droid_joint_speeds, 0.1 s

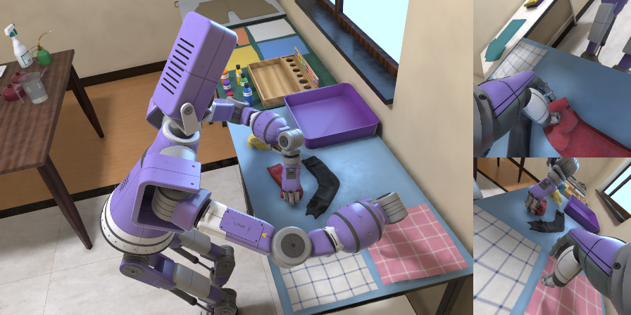R joints 93 25 -58 55 96 -83 -78, 585 -109 854, 0 0 -100, -17 99 0, 48, tips 15 15 124, 21 78 126, 4 79 125, -12 79 122. L joints 65 47 -57 113 74 -75 -49, 389 124 781, 6 19 -98, 18 96 19, 29, tips 15 -27 124, 21 -70 125, 4 -71 125, -12 -69 122. Torso joints 404. Base. Camera 302 -881 1876, -6 75 -66, 99 -3 -13

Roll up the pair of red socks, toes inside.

[0.00, 0.00, 0.00, -0.01, 0.00, 0.00, -0.01, 0.50, 0.000, 0.000, 0.000, 0.000, 0.000, 0.000, 0.000, 0.000, 0.000, 0.000, 0.000, 0.000, -0.04, 0.04, 0.07, -0.08, 0.22, 0.07, -0.18, 0.69, 0.000, 0.017, 0.007, 0.000, 0.015, 0.000, 0.000, 0.010, 0.000, 0.000, -0.026, 0.000, 0.000, 0.000, 0.000, 0.00]
